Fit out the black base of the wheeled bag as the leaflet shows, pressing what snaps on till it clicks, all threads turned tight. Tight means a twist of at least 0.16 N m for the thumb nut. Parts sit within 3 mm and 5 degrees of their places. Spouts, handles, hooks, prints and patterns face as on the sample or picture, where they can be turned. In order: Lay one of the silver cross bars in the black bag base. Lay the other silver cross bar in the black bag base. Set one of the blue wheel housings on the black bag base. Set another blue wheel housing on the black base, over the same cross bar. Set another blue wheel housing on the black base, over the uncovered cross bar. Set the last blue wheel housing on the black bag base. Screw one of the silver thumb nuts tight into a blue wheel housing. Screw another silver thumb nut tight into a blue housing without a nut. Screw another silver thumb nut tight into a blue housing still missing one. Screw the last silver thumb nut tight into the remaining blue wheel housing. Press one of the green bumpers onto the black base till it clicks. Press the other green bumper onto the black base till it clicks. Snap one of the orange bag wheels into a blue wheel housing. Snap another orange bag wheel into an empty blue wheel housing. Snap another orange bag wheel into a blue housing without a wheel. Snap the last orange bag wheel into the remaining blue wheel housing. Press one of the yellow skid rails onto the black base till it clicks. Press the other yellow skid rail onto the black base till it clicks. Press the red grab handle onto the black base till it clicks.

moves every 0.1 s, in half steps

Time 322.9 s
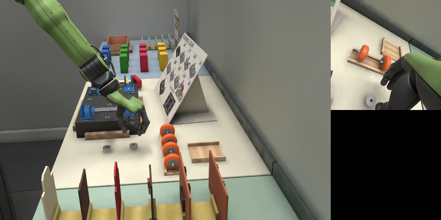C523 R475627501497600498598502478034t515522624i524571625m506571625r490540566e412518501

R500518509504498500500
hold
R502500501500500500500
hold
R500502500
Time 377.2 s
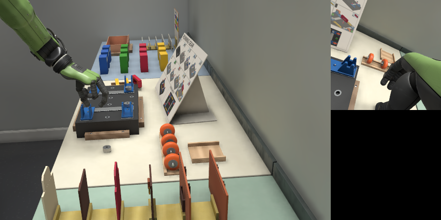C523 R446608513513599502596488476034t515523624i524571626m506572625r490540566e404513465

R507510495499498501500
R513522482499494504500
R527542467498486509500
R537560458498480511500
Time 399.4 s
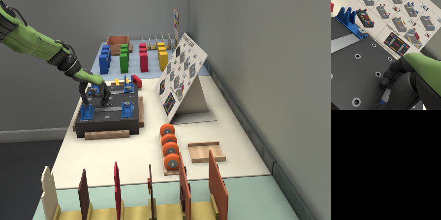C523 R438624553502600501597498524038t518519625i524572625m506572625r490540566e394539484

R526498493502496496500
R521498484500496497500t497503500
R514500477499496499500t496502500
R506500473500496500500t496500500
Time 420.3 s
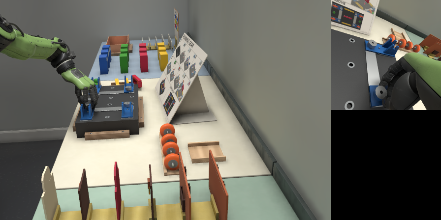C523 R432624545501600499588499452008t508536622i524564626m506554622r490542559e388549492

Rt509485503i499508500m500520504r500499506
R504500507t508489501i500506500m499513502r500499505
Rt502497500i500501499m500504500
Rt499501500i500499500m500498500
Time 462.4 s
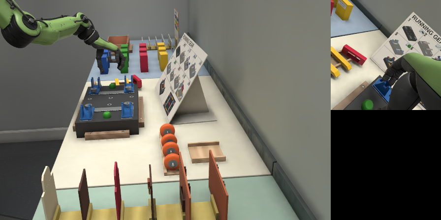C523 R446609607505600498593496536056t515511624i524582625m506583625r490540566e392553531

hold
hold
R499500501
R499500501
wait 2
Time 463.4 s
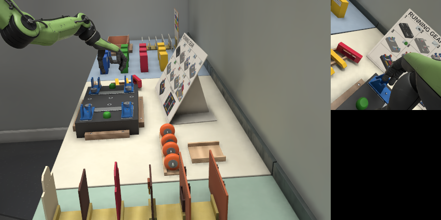C523 R448609602505600498594496533056t515511624i524582625m506583625r490540566e392553529

R500500497 B500500459
R501500496 B500500449
B500500441
R501500498500500500500 B500500434
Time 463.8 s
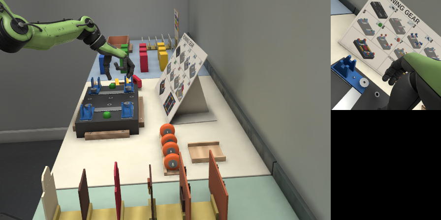C523 R457609582505600498598496520056t515511624i524582625m506583625r490540566e391553515

B500500428
B500500424
B500500421
B500500420
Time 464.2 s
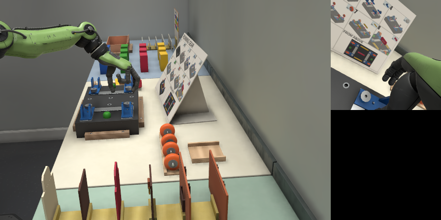C523 R465609540504600496600496495056t515511624i524582625m506583625r490540566e385553495

R498500499 B500500420
B500500422
B500500425
R500498500 B500500430
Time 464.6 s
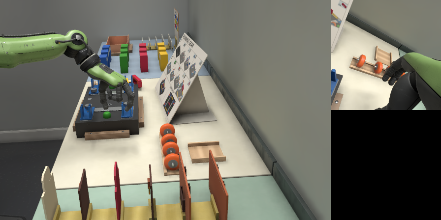C523 R463609502503600496596496472056t515511624i524582625m506583625r490540566e375553476

B500500438
B500500445
B500500454
R500498502 B500500464
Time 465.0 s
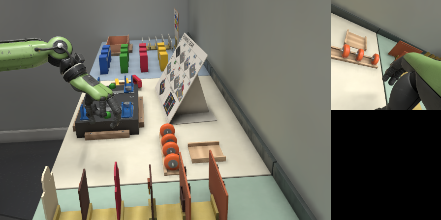C523 R457609477502600495590496457056t515511624i524582625m506583625r490540566e365553464

B500500476
B500500487
R502500504 B502500495
B509500499
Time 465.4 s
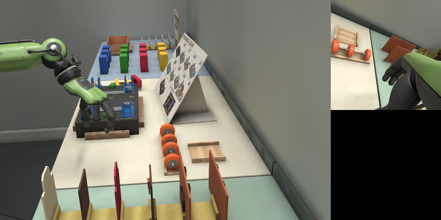C523 R455609472502600495589496454056t515511624i524582625m506583625r490540566e362553461

B520500499
B531500497
B541500496
B550500495
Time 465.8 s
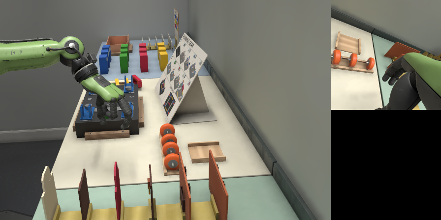C523 R468609476502600496588496454056t515511624i524582625m506583625r490540566e372553466

B558500494
B563499492
B565499492
B567499494
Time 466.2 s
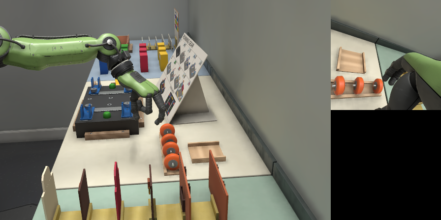C523 R492609483502600495587496452056t515511624i524582625m506583625r490540566e395553474

B567500495
B565500494
B560500493
B554500493
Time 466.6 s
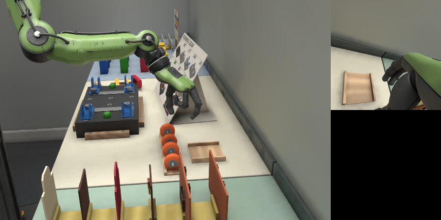C523 R516609491501600495587496450056t515511625i524582625m506583625r490540566e420553484

B545500495
B536500496
B527500497
B515500498
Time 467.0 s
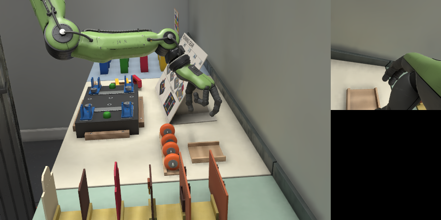C523 R529609495501600495586496449056t515511624i524582625m506583625r490540566e434553489

hold
hold
hold
hold
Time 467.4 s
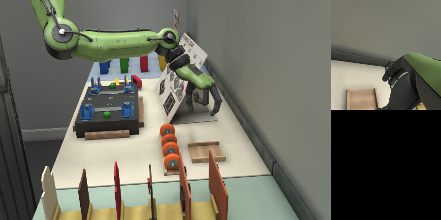C523 R528609494502600495586496449056t515511625i524582625m506583625r490540566e435553489

hold
hold
hold
hold
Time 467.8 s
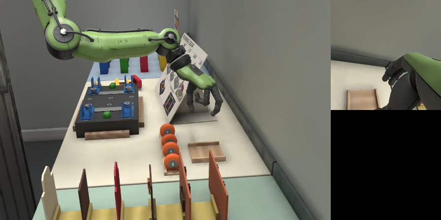C523 R529609495502600495586496449056t515511624i524582625m506583625r490540566e435553490

hold
hold
R493508493498494496500
R484516479495486492500
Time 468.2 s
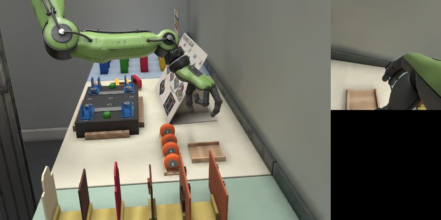C523 R528610493503600494587494452056t515511625i524582625m506583625r490540566e434553489

R467524465495476486500
R450528458494464482500
R432530464496454482500
R423526475499448484500
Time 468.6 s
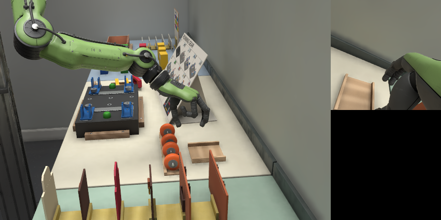C523 R517616485517598494596482478056t515511625i524582625m506583625r490540566e420548476

R417522489503448488500
R418522499505452491500
R446526505506470495500
R478530504
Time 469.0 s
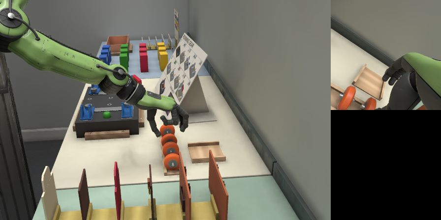C523 R504621485524597502597476505056t515511625i524582625m506583625r490540566e409541466

R496520502
R500508502500500500500
hold
hold
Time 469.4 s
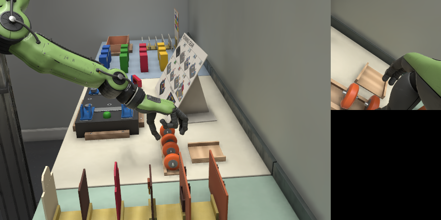C523 R504623485524597502597476505056t515511625i524582625m506583625r490540566e409542468

hold
hold
R500508500
R498520498500498498500
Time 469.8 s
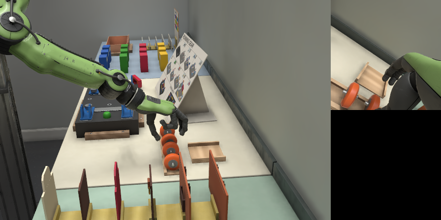C523 R503624485524597502597476505056t515511625i524582625m506583625r490540566e409543468

R498530498
R500536500500498498500
R502534502500500498500
R500528500
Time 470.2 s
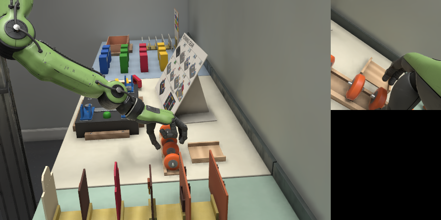C523 R503631485526597502596474506056t515511625i524582625m506583625r490540566e409548473

R500520500498500500500
R500514500
R500508502
hold
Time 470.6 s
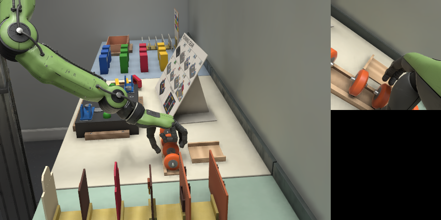C523 R503634485526597501596474506056t515511625i524582625m506583625r490540566e410550476

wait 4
R500498498
hold
hold
hold
Rt500505500i500495500m500495500
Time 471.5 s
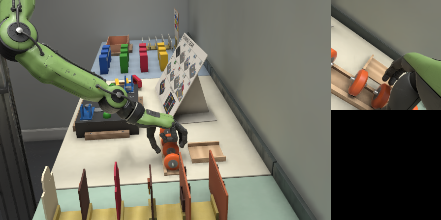C523 R503634485526597501596474506056t515511625i524582625m506583625r490540566e410549476

hold
Rt500505500i500495500m500495500
Rt500504500i500495500m500495500
Rt500504500i500495500m500495500
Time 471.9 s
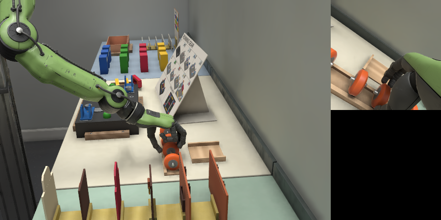C523 R503634485526597501596474506044t515517625i524576625m506575625r490540566e410549476

Rt500499500i500501500m500495500
Rt500502500i499500500m500499500
Rt500507499i499497500m500499499r500500499
Rt501512498i500495499m500497499r500500497
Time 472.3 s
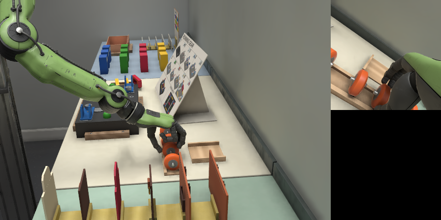C523 R503634485526597501596474506043t515517625i523576625m506574625r490540566e410549476

Rm500496499
Ri500494499m500494499r500500497
Rm500495499r500500497
hold
Rr500500497
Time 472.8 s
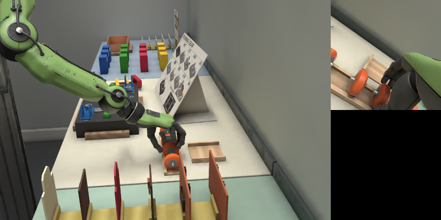C523 R503634485526597501596474506040t515519624i524575625m506573625r490540560e410549476

hold
R500492500r500501497
R500478500
R488458501500500504500
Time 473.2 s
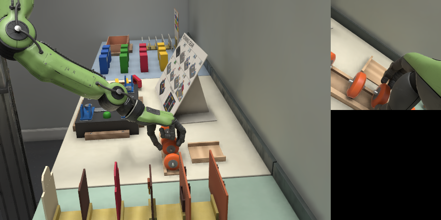C523 R503631485525597501597475506040t515519624i524575625m506573625r490541557e409548474

R468436505499500510500r500501499
R447428515497500516500
R432428528496500520500
R425436537496500520500
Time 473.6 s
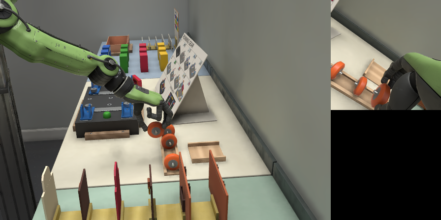C523 R491616489513599499599487506040t515519624i524575625m506573625r490542556e405535461

R420442543498500520500
R420448543498498518500
R421452541500498518500
R433460534499500514500
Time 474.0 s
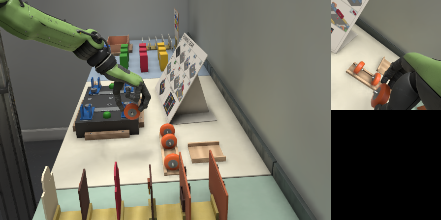C523 R476606497501600498600499507040t515519624i524575625m506573625r490542556e405520452

R452472524499500510500
R471484513501500506500
hold
R496498500
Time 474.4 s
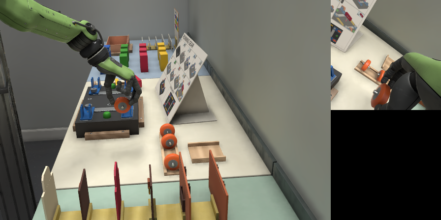C523 R469602500496600498600504507040t515519624i524575625m506573625r490542556e406516450

hold
hold
hold
Rt501510499i498493499r500501499 B500500501
B500500508
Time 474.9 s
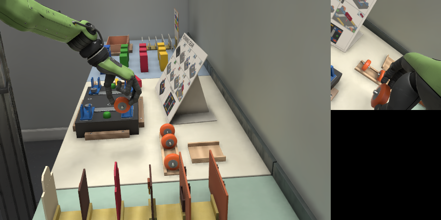C523 R469602501496600498600505507040t515518624i524575625m506573625r490543556e406515449

B500500523
R502500502 B500500540
B500500554
B500500564
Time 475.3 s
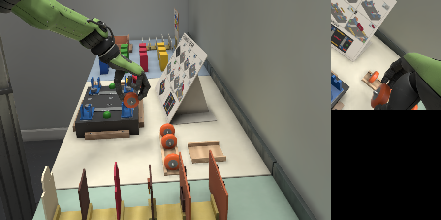C523 R476603513496600497598504520040t515518625i523575625m506573625r490543556e418516453

B500500569
R498498502500498500500 B500500571
B500500568
B500500562
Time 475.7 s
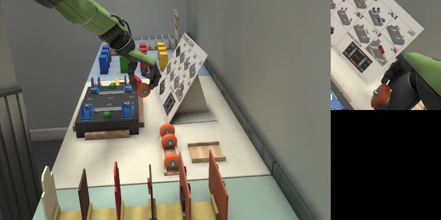C523 R484602535497600496592504540040t515518625i523575625m506573625r490543556e439515464

R500500500 B500500551
B500500537
B500500521
B497500509
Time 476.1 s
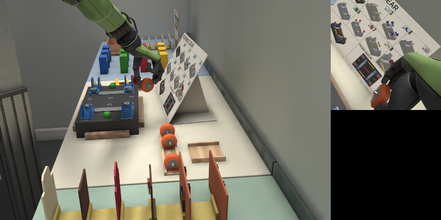C523 R486602545497600496587504549040t515518625i523575625m506573625r490543556e450515472

R499500497500502500500 B489500513
B475499527
R496498499 B462499544
B451498555
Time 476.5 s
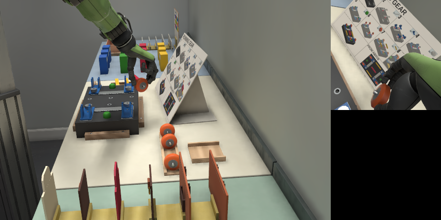C523 R481603546497600496584505554040t515518625i523575625m506573625r490543556e450516471

B443497564
B438496571
R500500500500498500500 B438496571
B440496568
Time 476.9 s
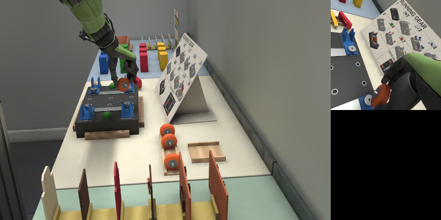C523 R463602548499600495569504572040t515518625i523575625m506573625r490543556e451516468

R502500501500500500500 B445497562
B454497552
B465498539
B478499523
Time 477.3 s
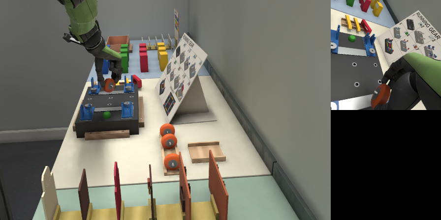C523 R452602546499600496558504581040t515518625i523575625m506573625r490543555e451516466

hold
R503502503 B500499494
B502499487
B500499488
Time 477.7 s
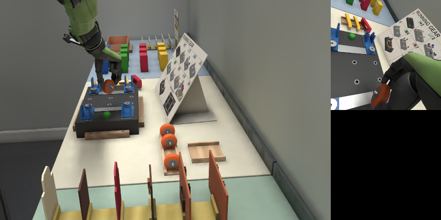C523 R453603545499600495559505581040t515518625i523575625m506573625r490543555e451516464

hold
hold
hold
hold
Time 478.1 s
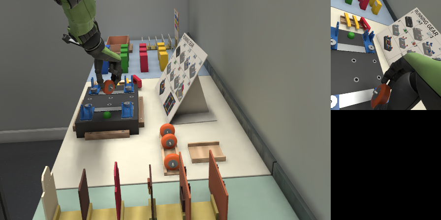C523 R453602543499600495560504580040t515518625i523575625m506573625r490543555e450516462

R513502507501510499500 B500500500
R526502511504520498500
R544502517508536500500
R560502527513552498500
